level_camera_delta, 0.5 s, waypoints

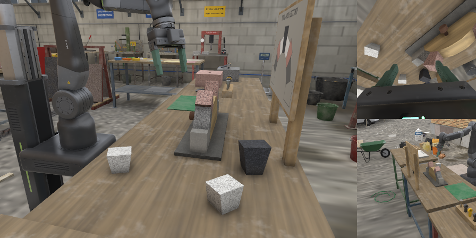R -19 96 758, 19 96 -22, 77 0 64, 88. Base. Camera 333, 0 32 95, 100 -1 0

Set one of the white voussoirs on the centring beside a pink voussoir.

R414546399491435487500 B500500500
